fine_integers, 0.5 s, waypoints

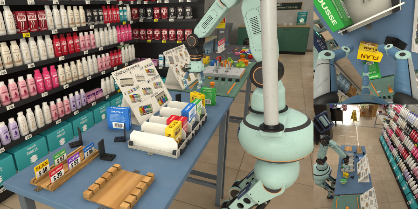R 337 -47 147, -2 1 -100, 70 -71 -2, 65, tips 0 -41 146, 35 20 146, -35 20 147. Base. Camera -217 1225 565, 50 -79 -35, -85 -53 -3
33672,-4694,14677,-28945,-11876,265,6507,0,-4052,14648,3519,2038,14620,-3496,2030,14663,0,0,0

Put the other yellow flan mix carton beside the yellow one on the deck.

34137,-7833,13540,-30067,-9295,7,6545,0,-4065,14648,3538,2054,14621,-3515,2046,14666,-1,10,0
